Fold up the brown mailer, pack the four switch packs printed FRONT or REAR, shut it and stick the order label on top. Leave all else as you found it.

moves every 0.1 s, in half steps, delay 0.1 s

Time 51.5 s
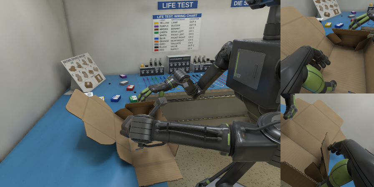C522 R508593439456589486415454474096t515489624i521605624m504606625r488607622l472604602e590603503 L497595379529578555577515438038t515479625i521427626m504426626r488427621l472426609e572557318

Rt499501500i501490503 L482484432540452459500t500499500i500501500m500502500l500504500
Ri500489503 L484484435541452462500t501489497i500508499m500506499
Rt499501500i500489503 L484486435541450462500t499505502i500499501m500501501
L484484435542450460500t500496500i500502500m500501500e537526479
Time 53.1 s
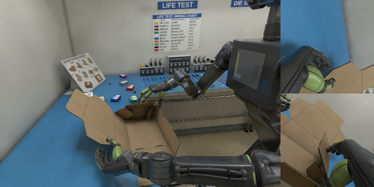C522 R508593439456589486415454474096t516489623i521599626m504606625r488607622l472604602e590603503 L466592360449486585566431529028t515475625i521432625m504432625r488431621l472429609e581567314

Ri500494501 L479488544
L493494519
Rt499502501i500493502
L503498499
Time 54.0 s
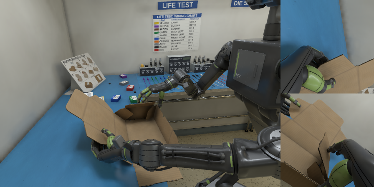C522 R508594439456589486415454474096t515489623i520599626m504606625r488607622l472604602e590603503 L461590369449487585566431530028t515475625i521432625m504432625r488431621l472429609e575565319

Ri501497500
hold
Rt499503501i501496501
Ri501495502 Lt500494500i500505500m500505500r500505500l500505500
Ri501494502
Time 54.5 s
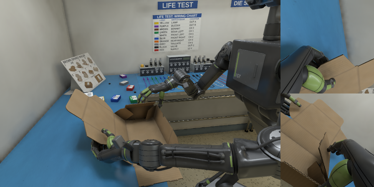C522 R508594439456589486415454474096t515490623i521600625m504606625r488607622l472604602e590603503 L461590369449487585566431530028t515475625i521432626m504432625r488431621l472429609e575565319

Ri501493502 Lt500494500i500506500m500505500r500505500l500505500
Ri501494501 Lt500495500i500506500m500505500r500505500l500506500
Rt499502500 Lt500495500i500506500m500505500r500505500l500506500
Ri501495501 Lt500495500i500506500m500505500r500505500l501506500
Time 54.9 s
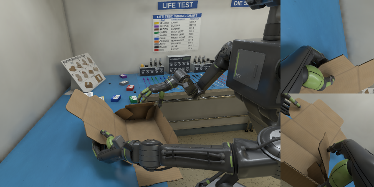C522 R508594439456589486415454474096t515490623i521599626m504606625r488607622l472604602e590603503 L461590369449487585566431530013t515467625i521439626m504439625r488438622l472437610e575565319

Lt500495500i500506500m500505500r500505500l501506500
Rt500503501 L502496501t500495500i500506500m500505500r500505500l500506500
Lt500495500i500506500m500505500r500505500l500506500
Lt500499500i500502500r500506500l500505500
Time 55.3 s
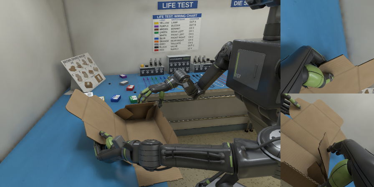C522 R508594439456589486415454474096t515490623i521599626m504606625r488607622l472604602e590603503 L461590369449487585566431530002t515462625i521446626m504445626r488444622l472444610e575565319

Lt502485494i499509496m500503498r500506500l500504500
Rt499503500 Lt504471486i498516492m500506496
Lt505463479i498520489m501508495r501505497l501503499
Lt505465481r501507497
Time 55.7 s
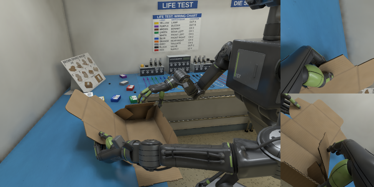C522 R508594439456589486415454474096t515490623i521599626m504606625r488607622l472604602e590603503 L461590369449487585567431530000t515459624i520447626m504447625r487449622l472449610e575565319

Rt499503501 Li499522490m501509496l502503499
Ri500494501 Lr501506497
L505494503499500502500m500508496r501506497l501502499
L517484506498500515500
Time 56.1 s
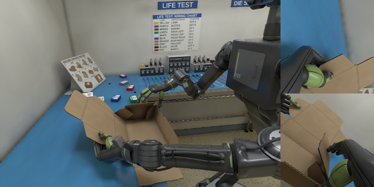C522 R508594439456589486415454474096t515490623i521599626m504606625r488607622l472604602e590603503 L461590369449487585567432530000t516459624i521447626m504448625r487450622l473450609e575565319

Ri501494502 L532474509496500528500
Rt500502500i501493502 L541472509495500535500
Ri501493501 L543472511495500535500
Ri501494501 L543476511495500535500
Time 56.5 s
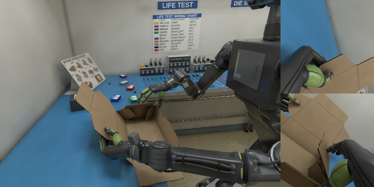C522 R508594439456589486415454474096t515490623i521598626m504606625r488607622l472604602e590603503 L469584370453478585581451532000t516459624i521447626m504448625r487450622l472450609e584577318

Rt500503501i500496501 L543480511495500535500
L546484510495500535500
Rt501503501 L546486510495500535500
Rt501503501 L547490511495500535500
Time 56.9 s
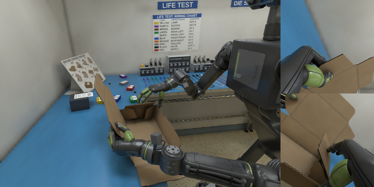C522 R508594439456589486415454474096t514490623i520598626m504606625r488607622l472604602e590603503 L477581372458472586590472534000t516459624i521447626m504448625r487450622l472450609e592590324

Ri501497501 L546492513495500535500
Ri501498500 L547496515494502536500
R498502499500498496500t501502500i502499500 L544498513494502532500
R489506495503496488500i502501499 L529500511497502519500t503466481i498522489r502506497l500501500
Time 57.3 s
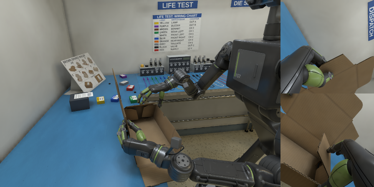C522 R508594439457589487415454474096t515490623i520596627m504606625r488607622l472604602e590603504 L487579373466466588593498536000t516459624i521447626m504448625r487450622l473450609e600603338

R481510493507494478500i502505498
R478514491509496475500t501502501i502508498
R479514492510496473500i502510497
R485514493509498475500i501510497
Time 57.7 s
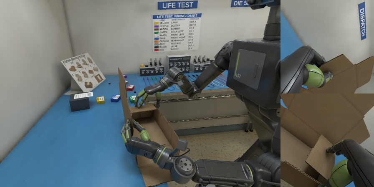C522 R505597438473596490409471469096t516490623i522599626m504606625r488607622l472604602e580599500 L489579373468465588593504536000t516459624i520447626m504448625r488450622l472450609e602606343

R493510493508498476500i501509497
R498508496505500484500t501502500i500507497
Rt501502500i499502499
hold
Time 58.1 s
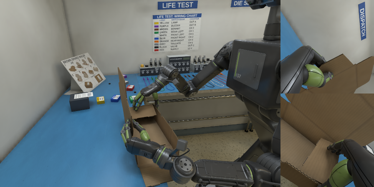C522 R504597437482598494407481467096t516490623i522605624m504607625r488608621l472604602e576596498 L489579373468465588593504536000t516459624i520447626m504448625r488450622l472450609e602606343

hold
Rr500499500
Ri500503499m499498501 Lm500506497r500505497l500501500
hold
Rr500498500
hold
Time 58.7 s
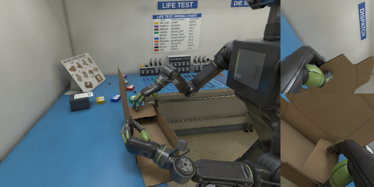C522 R504598437482598494407481467096t516490623i521604625m504607625r487608621l472604602e576596497 L489579373468465588593504536000t515459624i520447626m504448625r487450621l472450609e602606343

Rr500498501
Rr500499501
Rm500497501 Lt502466482
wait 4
Rt500502501
hold
hold
hold
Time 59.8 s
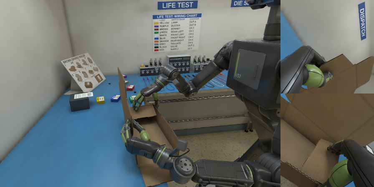C522 R504597437482598494407481467096t515490623i521604625m504607625r488607622l472604602e575596497 L489578373468465588593504535000t515459624i520447626m503448625r487450621l472450609e601606343

Rm500496500
Li499523488l499501500
hold
Rm501496501
hold
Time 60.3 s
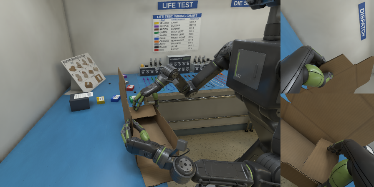C522 R504597437482598494407481467096t515489623i521604625m504607625r488607622l472604602e575596497 L489579373468465588593504535000t515459624i521447626m503448625r487450621l471451610e601606343

Rr499500500
Lt501466482l501501499
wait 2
Rm500495502
hold
Lt500479491i499514494m501503499r501503499
L501504503t500496499i500502499m500501500r500501500l501500500
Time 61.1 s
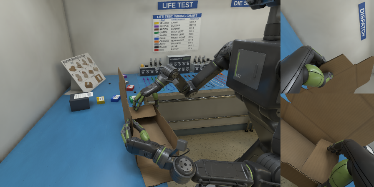C522 R504597437482598494407481467096t515489623i521604625m504607625r487607622l472604602e575596497 L489579373468465588593504535000t515459624i521447626m503448625r487450621l472451609e602606343

L502504501t500502500i500498500m500498500r500498500l500498500
Rt501503500 L502504501t500503500i500496500m499496500r500496500
Lt499507499i500490500m500491500r500493500l499489500
Lt499520499i500479499m500481500r500478500l499477500
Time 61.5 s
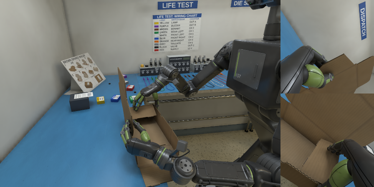C522 R504597437482598494407481467096t516490623i521604625m504607626r487607622l472604602e575596497 L489579373468465588594504535003t515462624i521443626m503445625r487447621l472449609e602606343

L506502490t500530500i499476499m500477500r500473500l501473501
L516514460t500536500i499467499m500467500r500468501l498466498e516498479
L525526433t500533499i500468499m501472502r500465500l498470494e523498472
L531530420m501476500l501482494e524496473
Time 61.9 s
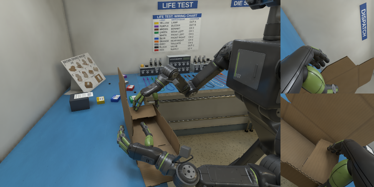C522 R504598437482598494408481467096t516490622i521604625m504607626r487607622l472604602e576596497 L492582368468465588594503535070t515497625i521410626m503413626r487413623l470412609e603606341

Rm500495501 L534522427493502500500m501486499l502489494
L541506443472510496500
L547486466452520493500
Rt500502501 L550468489438526494500
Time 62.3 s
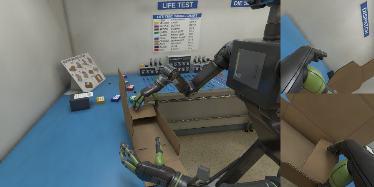C522 R504598437482598494407481467096t516490622i521604625m504606626r487607622l472604602e576596497 L500586354472479594595506529096t515512623i521395625m504394625r487394622l472396602e609603331

Rr500501500 L549458505429530493500
Rr501500500 L548452514424530493500
Rm500496500 L549456517427530492500e494384411
L549458519427530492500e485390434
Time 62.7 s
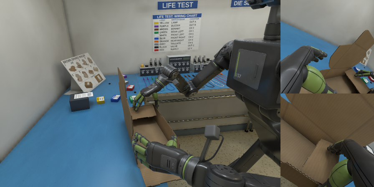C522 R504598437482598494407481467096t515490623i521604625m504606625r488607622l472604602e576596497 L511580354494530595599509504096t515512623i521395625m504394625r487394622l472396602e612585307

Rt501503501 L543464522427532496500
L528474534432536507500
Rt501503500 L515488547437542517500
Rr500499500 L503502559444550526500
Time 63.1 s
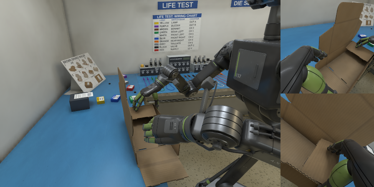C522 R504598437482598494407481467096t516490623i521604625m504606625r488607621l472604602e575596497 L520576360515578561595505470096t515512623i521395625m504394625r487394622l472396602e602565299

Rm499496501 L497510564450554530500
L493514567452554531500
Rt500502501 L491518570454556532500
Rm499496502 L486528574454558532500
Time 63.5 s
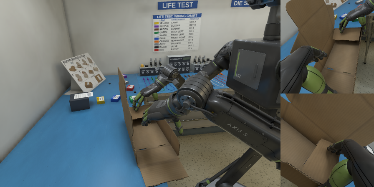C522 R504598437482598494407481467096t516490622i521604625m504606625r488607621l472604602e576596497 L519579371513595527577507436096t515512623i521395625m504394625r487394622l472396602e591565305

L477542573461554528500
Rr500499501 L465560570475544517500
L455574564487534509500
L453582556496526502500
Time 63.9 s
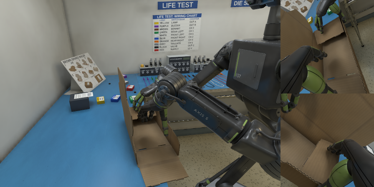C522 R504598437482598494407481467096t515490623i521604625m504606626r488607622l472604602e575596497 L512591385501600500547499412096t515512623i521395625m504394625r487394622l472396602e577566318

L460582545497520501500
L472576530499512502500
R502504504503494492500 L486568515502506501500
R504498505508476484500 L497562505
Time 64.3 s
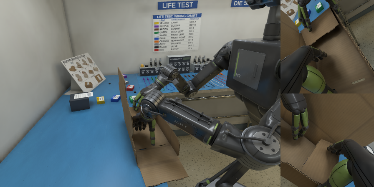C522 R504597437483598494408481466096t516490623i521604625m504606626r487607622l472604602e575596497 L504608393501600498535498406096t515512623i521395625m504394625r487394622l472396602e571571330

R507492504512462477500m500496500r500499500 L502550501
R507488504514456474500t499501500m500496500 L503528499
R503488507512454477500t499497500 L505524496495498497500m498497501
R496492510511452483500r500501500
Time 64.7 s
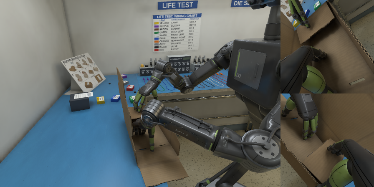C522 R506595438500600501422501438096t515491623i521604625m503604625r487606622l472604602e567588499 L503614393499600501535502406096t514512623i521395625m505395624r487394622l472396602e572575331

R494496513509450489500t500497499m501499500 Lt501500500m498497502
R494498513507450493500m501500500 Lm497497502
R491498511503450495500
R488502511499448497500t500499500m501501500 Lm497496502
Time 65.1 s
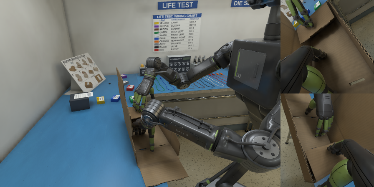C522 R505595440504600507446508416096t515488623i521604625m504604625r487607622l472604602e563583500 L503614393498600501535502406096t515512623i521395625m505395624r487394622l472396602e572575331

R484506511493448500500 Lm496496502
R481508512489450503500m501502500 Lm496495502
R479508511486452503500
R479510511483452504500 Lt501500500
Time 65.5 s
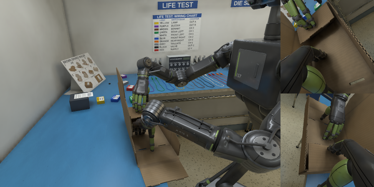C522 R501596442501600502481503402096t515487623i521604625m504605625r487607622l472604602e560578500 L503613393498600502535502406096t515512623i521395625m505395625r487394622l472396602e572575331

R477512509480452502500 Lm496494501
R476512508479452499500m500501500 Lm495494501
R478510505484460499500
R486506503491478499500 Lm495493501
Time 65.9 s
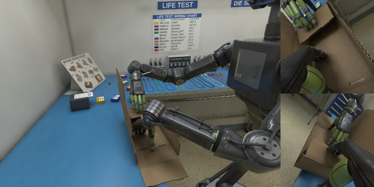C522 R497598443503599488516488402096t515487623i521605625m505607625r487607622l472604602e556574495 L503613393498600502534503406096t515512623i521395625m505395626r487394622l472396602e572576331

Rm499500500 Lm495493500
hold
Lm494493499
Ri500502499
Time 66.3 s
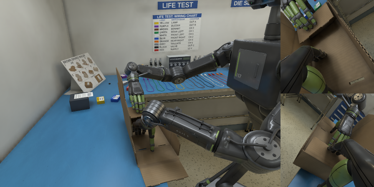C522 R496599443504599486522485403096t515487623i521605625m504607625r487607622l472604602e554571493 L503614393498600502534503406096t515512623i521395625m503392625r487394622l472396602e572576331

Rm500499501 Lm497497500
Lt501498500m498499501
Ri499502499 Lm499501501
Lm499502502
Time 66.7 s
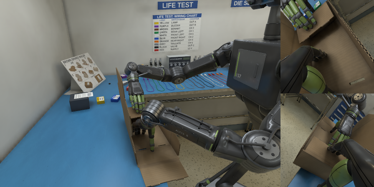C522 R495599443504599486522486403096t515487623i521604625m504607626r487607622l472604602e554571493 L503614393498600501535502406096t516513622i521395625m502388624r487394622l472396602e572575331

Ri500503499 Lt501497501m500503502
Rt500507502i500499500m500495500r500496500l500498501 Lt500496501m500504502
Rt500510502i500495501m500494500r500495500l500497502 Lt500495501i500498499m500506502
R498504499502500501500i500495501 Lm500506502
R499506497t500505500i500498500m500496500r500496500 Lm501508502
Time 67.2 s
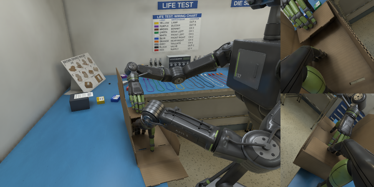C522 R495599443504599486522486403095t515493624i521601626m504604626r487603622l472602603e554571493 L503614393498600501535502406096t516512622i521395625m502388624r487394622l472396602e572575331

R500506496502502501500t499503500m500496500r500496500l501497502 Lm501509502
R500506496t499503500i500501499m500496500r500496500l501497502 Lm501510503
R502506494503500499500t500504500m500496500r500496500 Lm501510503
R502508494m500496500r500496500l500497501 Li500496498m502511503
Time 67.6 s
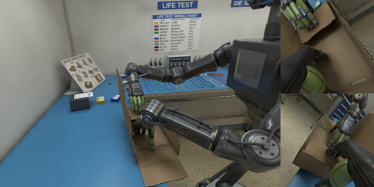C522 R495600442503599487521486403083t515500625i521597627m504598626r487598622l472599605e554571492 L503614394498600501535501406096t516511623i521397625m503389624r487394622l472396602e572575331

R503508492503500502500t500503500i500507498m500495500r500496500l500495502 Li500495498m502511503
R503508492t500503500m500501500r500496500l500495502 Li500494498m502512503
R503508492t500504500m500502500r500496500l499494502 Lm502513503
R504508493503500499500r500496500l499495501 Lt499497500
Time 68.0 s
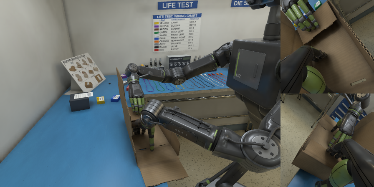C522 R495601441502599488521488403080t515504625i521601626m504596625r488593622l473590609e554572492 L503614394498600501535502406096t516511623i521394624m503390624r487394622l472396602e572575331

R504506493t500503500r500496500l499497500 Li500501500m502514503
R503506492503500499500t500503500r500501500l500501499 Lm502514503
R503508492t500503500l499503498 Li500502501m502515504
R503508495t500503500l499503498 Lm502516503
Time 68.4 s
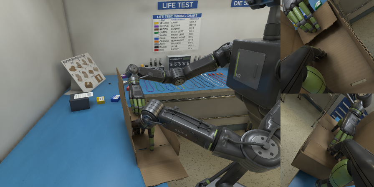C522 R496602439502599489521489403077t515507625i521602626m504597625r487591622l473582611e554572491 L503614394498600501536502407096t516510622i521394624m504390624r487394622l472396602e572575331

R503506495503500499500t500503500r500501500l499503498
R503506492t500503500l499508498 Lt499498501m502516503
R503506492502500501500t500503500 Lm502516503
R502508497503500502500t500503500 Lm502517503
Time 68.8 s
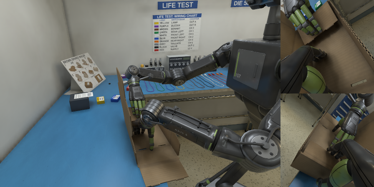C522 R496603438502599490521490403074t515510625i521602626m504598625r487593622l473584611e554573490 L503614394498600501536502407096t516510622i521394624m504391625r487394622l472396602e572575331

R502510501
R501510503504500500500t500502500
R500510504t500502500
R500510504504500500500 Lm502517502
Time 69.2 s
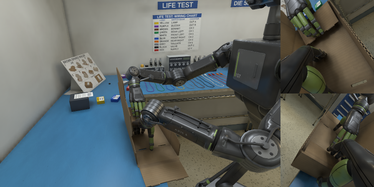C522 R496605438501600492521492403071t515513625i521602626m504598625r487593622l472590609e555574490 L503613394498600502536502407096t516510623i521394624m504392625r487394622l472396602e572575331

R500510504506500502500t500499500i500501500m500499500r500502500l500506498 Lt499497500m502518502
R500508504506500502500t500504499i500498500m500498500
R500506504504500500500r500502500
R498506506504500500500t500505499i500497500m500497500r500499500l500502499 Lt499497501
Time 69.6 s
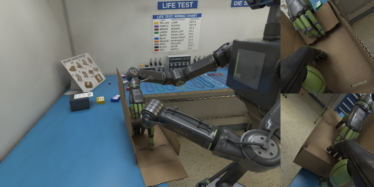C522 R496607440501600495522495402070t516514625i521601626m504597625r487595621l472594608e555574490 L503613394498600501536502407096t515510623i521394624m504393625r487394622l472396602e572575331

R498506506506500502500t500504500i500498501m500496500l500499500
R498504506i500498501m500495500 Lm502514503
R500504504t500503500i500498500r500498500
R500504504i500498500 Lm501510503
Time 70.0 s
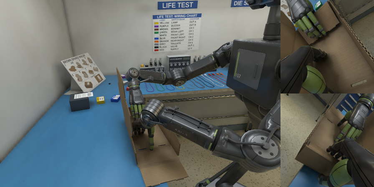C522 R495609441500600498522498402061t516520624i521598627m504595625r487594621l473590609e555573490 L503613394498600502536502407096t515509623i521394624m505399625r487394622l472396602e572575331

R500504507i500499500l499503499 Lt500499500m501508503
R500502507498500499500t500502500i500499500m500496501r500498500l499502499 Lm500506502
R498502506497500498500 Lm500504502
R498502506494500498500i500499500m500496500 Lm500503502
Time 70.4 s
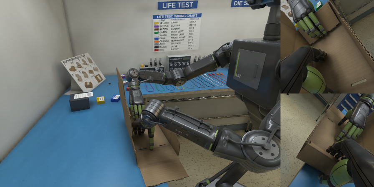C522 R495610442501600497522497402058t516522624i521596626m504594625r487593621l473590609e555573491 L503613394498600502535503407095t515508623i521394624m505400626r487394622l472396602e572575331

R498500506492500497500i500499500m500496500r500498500l499502499 Lm500502502
R500500507489500498500t500501500 Lm500500502
R498498506489500498500i500499500m500496500 Lm500499502
R498498506488502497500l500503499 Lm500498502
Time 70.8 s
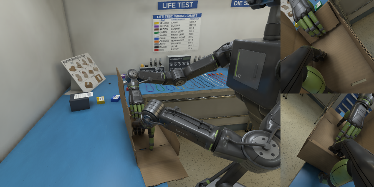C522 R495610442502600492522492403056t516523624i521595626m504593626r488592621l473588610e555574491 L503613394498600502535503407095t515507623i521394624m505400626r487394622l472396602e572575331

R498498506486500496500i500499500m500496500 Lt501501500m500497502
R499498509485500498500t500501500r500498500l500502499 Lt501501500m500497501
R497498508487500499500 Lm500496501
R498498506492500497500t500501500m500496500 Lm499495501
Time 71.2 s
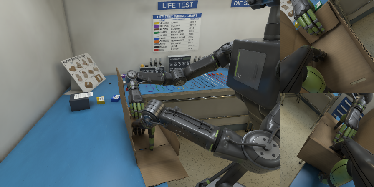C522 R495609443504598482521481404054t516524624i521594626m504592626r487591621l473589609e555574491 L503613393498600502535503407096t515508623i521394624m505398626r487394622l472396602e572575331

Rt500503500i500499500 Lm499494501
Rt500504499i500498500m500495499r500498500 Lm499494500
R501500503t500505499i500497500l499503499 Lt501500500m499493500
Rt500505499i500496500m500494500r500498500 Lm499492500
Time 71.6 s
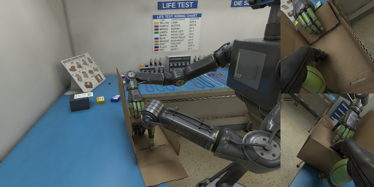C522 R495609443505598478521478405050t516526624i521592626m504591626r488590621l474587610e555574491 L503613393498600502535502406096t515507623i521394624m505397626r487394622l472396602e572575331

Rt500505499i500496500m500494500r500497500
R500498504497502501500t500506499i500496500m500494500 Lm498491500
R500498504496502500500t500506498i500495499m500493499r500497500 Lt501501500
R498498506496500500500t500506498i500495500m500493499r500497500 Lm498490500
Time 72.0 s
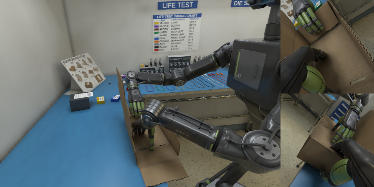C522 R495609443505597477521477405039t516534622i521588626m504588626r488587621l473588610e555574492 L503613393498600501535502406096t516506624i521394624m505397626r487394622l472396602e572575331

R498496506496500500500t500506498i500494500m500493499 Lm498490499
R498496506496500500500t500507499i500494500m500492500r500497500l499502500 Lm498489499
R498498506497500498500t501506498i500494499m500493499r500497500 Lm498489499
R500496504497500498500t501507498i500493499m500492499r500497500
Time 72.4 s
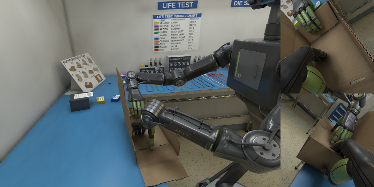C522 R495609444505596474521474406027t516540620i521582626m504582625r488584621l473589609e555574492 L503613393498600501535501406096t516507624i521394624m504393625r487394622l472396602e572575331

Rt501509497i500492499m500491498r500497500l500499500
Rt501509497i500493499m500492499r500497500
Rt501511496i500493499m500492499r500497500 Lm499495500
Rt501512495i500493499r500497500l500499500 Lm499496500
